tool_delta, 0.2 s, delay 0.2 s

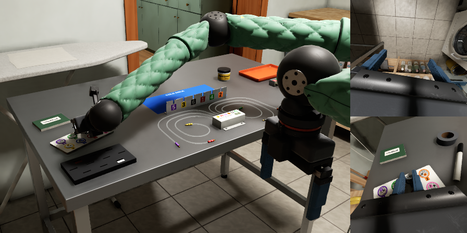R -294 516 994, -52 50 69, 80 0 60, 19. L 196 378 488, 0 100 0, 41 0 -91, 110. Camera 546, 0 44 90, 100 0 0

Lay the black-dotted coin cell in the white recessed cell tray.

R493500504500501499511 L500500500500500500500
